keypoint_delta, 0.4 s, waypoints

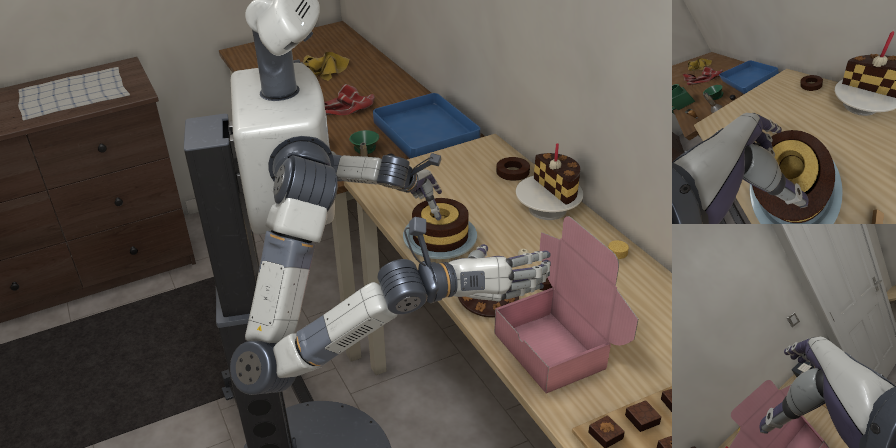R 239 858 1059, 61 28 75, 79 -20 -57, 96, tips 15 -12 123, 21 106 124, 4 106 125, -13 107 122, -28 104 102. L 170 1156 1663, 46 88 -4, -13 2 -99, 69, tips 15 11 124, 15 -105 124, 7 -43 69, -10 -41 60, -22 -40 54. Base. Camera 1271, -5 59 81, 100 9 0

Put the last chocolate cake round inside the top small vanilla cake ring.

R500500500 L500498500500500496501500504t500501500i500499500m499499505r500500505l501501504 B500500500
